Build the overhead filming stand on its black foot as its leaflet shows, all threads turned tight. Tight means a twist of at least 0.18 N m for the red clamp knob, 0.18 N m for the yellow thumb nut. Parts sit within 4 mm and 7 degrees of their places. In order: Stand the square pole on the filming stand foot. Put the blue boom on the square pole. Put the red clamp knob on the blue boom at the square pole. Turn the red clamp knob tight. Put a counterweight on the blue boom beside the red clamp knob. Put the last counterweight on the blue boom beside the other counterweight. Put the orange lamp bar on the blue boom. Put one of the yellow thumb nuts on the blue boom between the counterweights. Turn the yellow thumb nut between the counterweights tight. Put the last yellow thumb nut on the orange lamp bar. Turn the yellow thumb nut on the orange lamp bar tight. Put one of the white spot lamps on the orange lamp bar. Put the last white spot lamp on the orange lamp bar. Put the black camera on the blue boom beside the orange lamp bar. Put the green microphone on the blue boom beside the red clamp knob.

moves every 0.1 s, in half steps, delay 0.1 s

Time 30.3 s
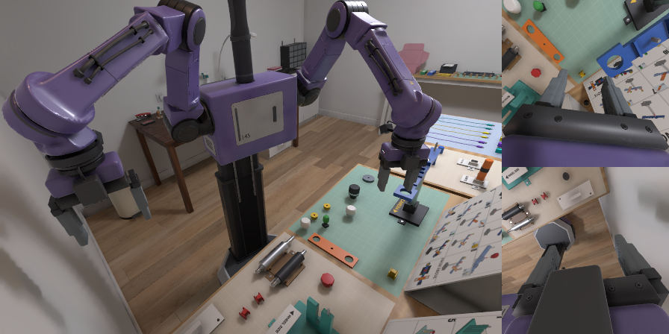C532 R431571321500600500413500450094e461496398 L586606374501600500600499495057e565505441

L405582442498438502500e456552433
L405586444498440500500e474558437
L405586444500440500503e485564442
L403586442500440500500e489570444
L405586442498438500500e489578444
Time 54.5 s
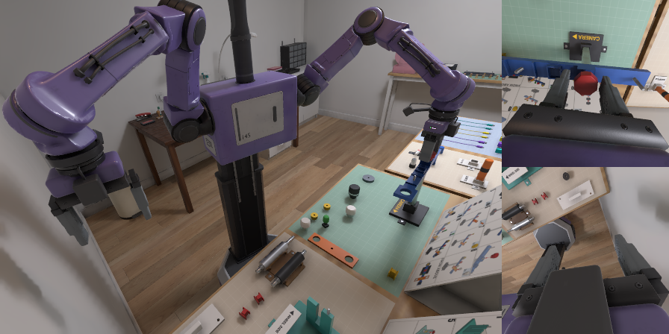C532 R431571321500600500413500450094e461496398 L633605412502600502572497570050e599512479

L500498500498358496500e453466449
L502500500498358496500
L502500500496358498500
L502500500496358498500
L500498500496358496500
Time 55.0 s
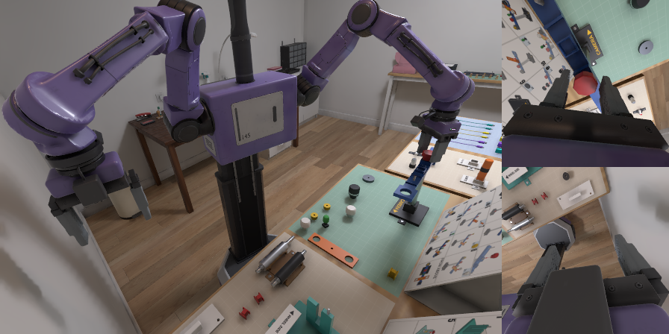C532 R431571321500600500413500450094e461496398 L633605412502600502482498598050e590505468

L500498500498360496500e451486445
L500500500498360496500
L500500500496358498500
L502500500496366498500
L500500500498402498500
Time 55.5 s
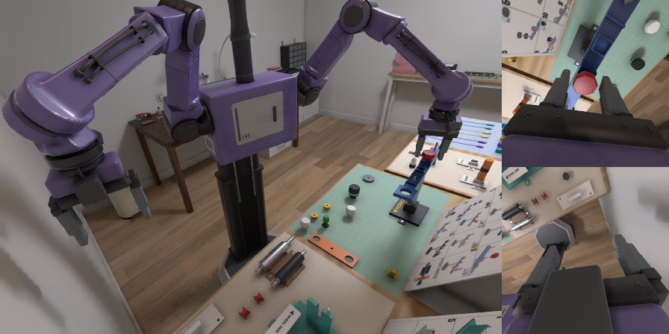C532 R431571321500600500413500450094e461496398 L633605412502600502408501540050e580503457

hold
L500498500
L500500502500492500500
hold
hold
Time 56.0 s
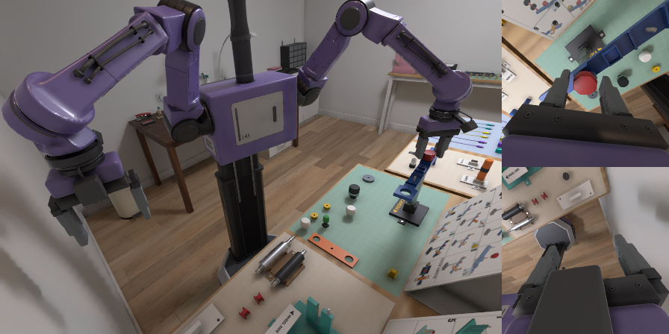C532 R431571321500600500413500450094e460496398 L633605412502600502400502507050e576503452

L500500500500500500460
L500500500500500500460
L500500500500500500460
L500500500500500500490
L500500500500508500490
L500500500500544500490
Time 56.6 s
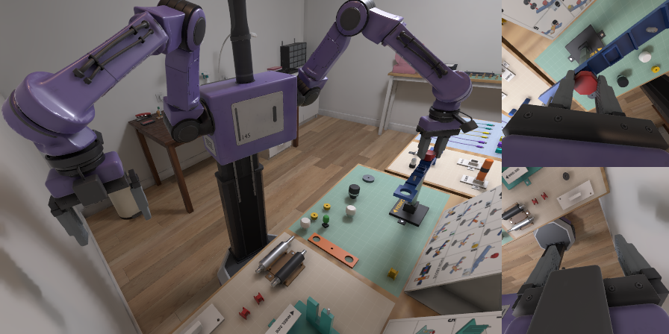C532 R431571321500600500413500450094e460496398 L633605412502600502400502507036e576503452

L500500500502586502500e531498539
L500500500502620502500
L500500500502634502500
L500500500502640504500
L500500500502640504500e550512561
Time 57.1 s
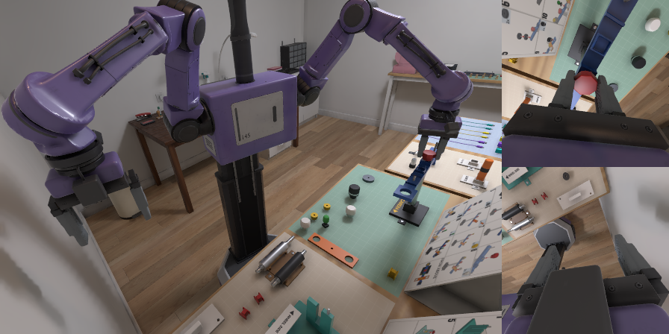C532 R431571321500600500413500450094e460496398 L633605413502600502419500558036e581503458

L500500500502642504500
L500500500502642504500
L500500500502642504500e553528559
L500500500502642504500
L500500500502642504500
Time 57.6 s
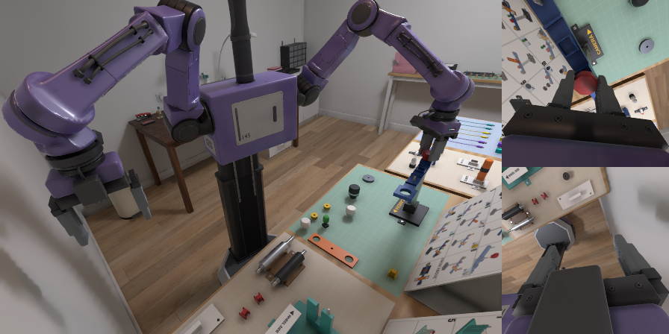C532 R431571321500600500413500450094e460496398 L633605413502600502503498600036e591506470

L500500500502642502500e551540555
L500500500502640502500
L500500500502640502500
L500500500502642504500e543552545
L500500500502642502500
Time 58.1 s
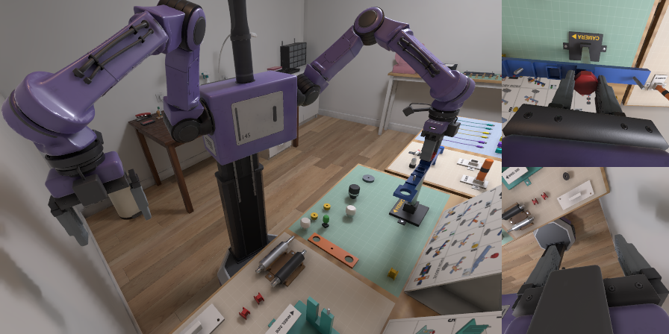C532 R431571321500600500413500450094e460496398 L633605413502600502585497553036e600513480

L500500500502642502500e539556539
L500500500502642502500
L500500500502642502500e533556531
L500500500502642502500
L500500500502642502500
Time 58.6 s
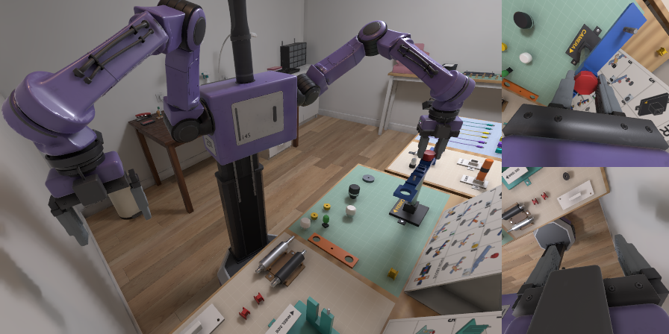C532 R431571321500600500413500450094e460496398 L633605413502600502591499459036e607524487

L500500500502642502500e522548519
L500500500502642502500
L500500500502642502500
L500500500502642502500e516540512
L500500500502642502500
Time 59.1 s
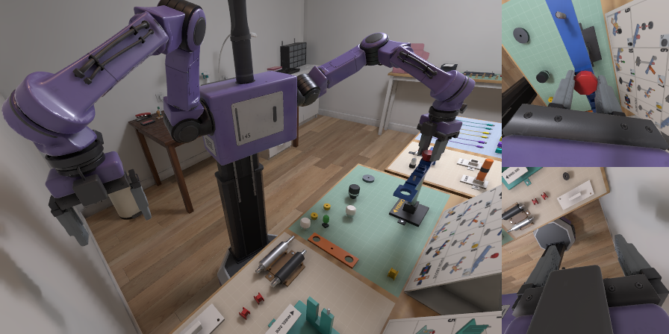C532 R431571321500600500413500450094e460496398 L633605413502600502517501401036e612533491

L500500500502642502500
L500500500504642502500
L500500500504642502500e508528506
L500500500504642502500
L500500500502642502500
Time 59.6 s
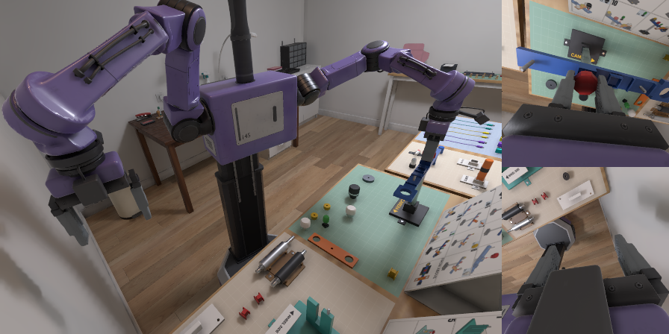C532 R431571321500600500413500450094e461496398 L633605412502600502427503431036e614539493

L500500500502634502500
L500500500502598502500
L500500500502550500514
L500500500500480500500
L500500500498422498500e498494500
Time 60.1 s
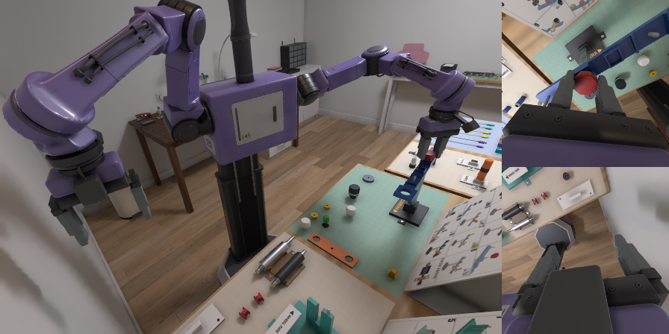C532 R431571321500600500413500450094e460496398 L633605412502600502400502503049e615542493

L500500500498384498500
L498500500496366498500
L500500500498360498500
L500500500498358498500e494478496
L500498500498358496500
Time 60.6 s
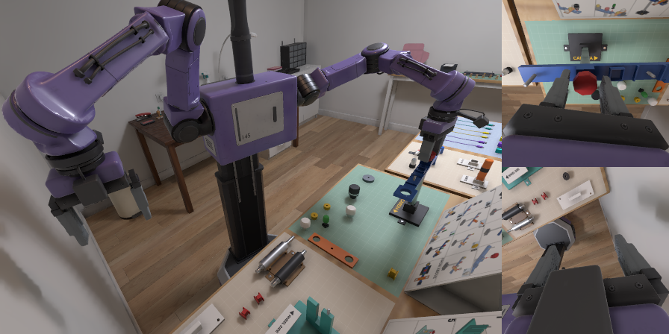C532 R431571321500600500413500450094e460496398 L633605412502600502422502438050e614540493

L500500500498358496500
L500498500496358496500
L500500500496358498500
L500500500496358498500e486464490
L500500502498358498500
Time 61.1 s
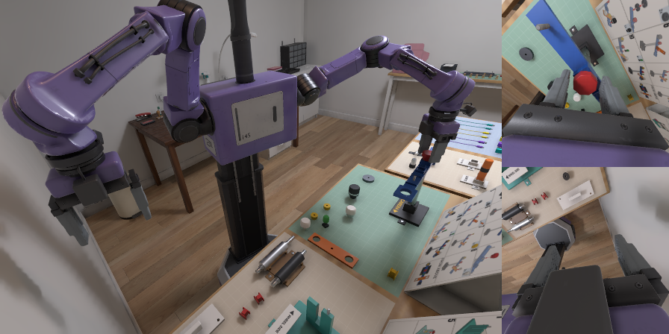C532 R431571321500600500413500450094e461496398 L633605412502600502508501400050e612533491

L500498500498358498500
L500498500498358498500e478456481
L500498500498358498500
L500500502498358498500
L500500502498358496500e471450471
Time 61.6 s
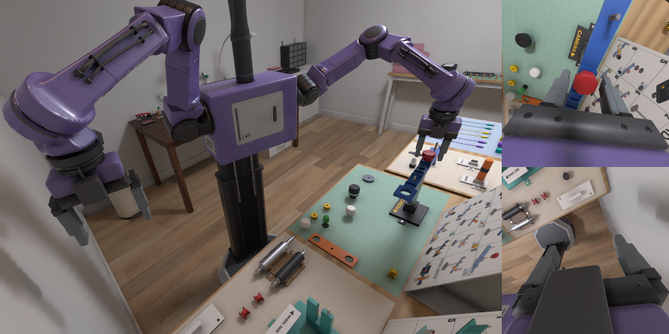C532 R431571321500600500413500450094e461496398 L633605412502600502587499451050e608525488

L500498500498358496500
L500500500496358498500
L500498500496358498500e461452461
L500498500496358498500
L500498500498358498500e457458455
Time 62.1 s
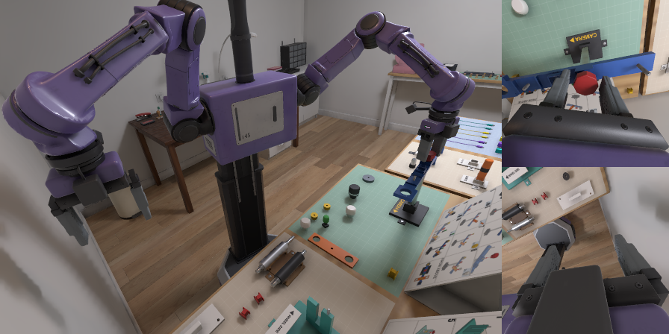C532 R431571321500600500413500450094e461496398 L633605412502600502589498546050e601515481

L500500500498358498500
L502500500498358496500
L502500500498358496500e451468447
L500500500498358496500
L500498500496358498500
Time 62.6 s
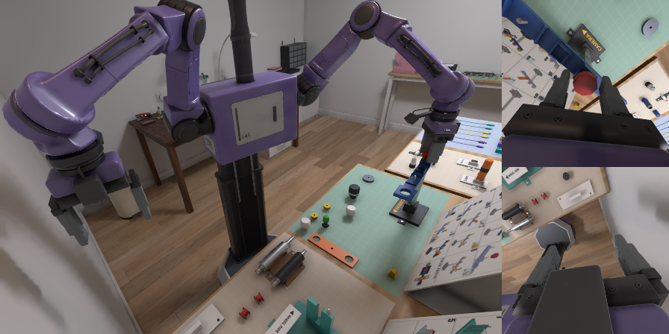C532 R431571321500600500413500450094e461496398 L633605412502600502511498599050e592507471

L500498500496358498500
L500498500496360496500e453486447
L500500500498360496500
L500500500498358496500
L500500500496366498500
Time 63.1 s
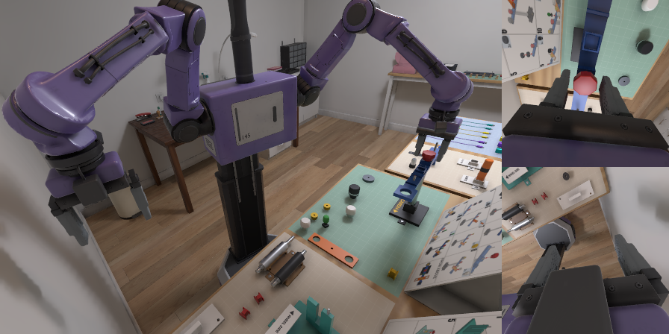C532 R431571321500600500413500450094e461496398 L633605412502600502424500565050e582503460

L500500500498402498500
hold
L500498500500478500500
hold
L502500502500498500500
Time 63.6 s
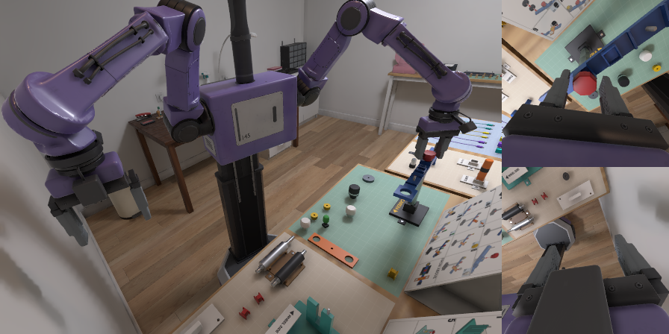C532 R431571321500600500413500450094e460496398 L633605412502600502400502508050e576503452

hold
L500500500
L500498500
hold
hold
L500498500500500500460
